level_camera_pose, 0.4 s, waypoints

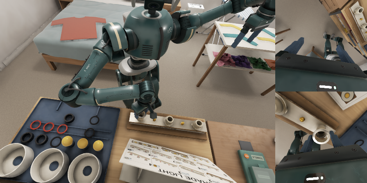R 62 628 311, -1 100 0, -78 -1 -62, 56. L 532 335 561, 0 100 0, -89 0 -46, 110. Base. Camera 736, 5 81 58, 100 -7 0
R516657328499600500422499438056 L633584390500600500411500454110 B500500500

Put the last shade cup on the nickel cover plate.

R516665328499600499422499438046
